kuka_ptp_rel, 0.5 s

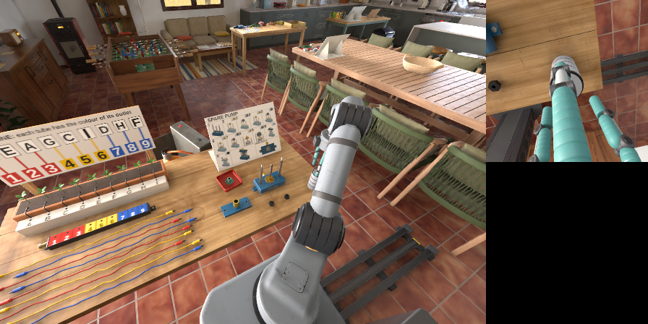R joints 60 -9 46 76 -18 69 -99, 425 -479 136, 1 0 -100, 50 -87 0, 70. Torso joints 790. Camera 13 133 807, 64 -31 -70, -44 -90 0

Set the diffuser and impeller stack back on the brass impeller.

PTP_REL {A1 -0.07, A2 0.12, A3 2.39, A4 1.67, A5 1.41, A6 -4.99, A7 2.09}
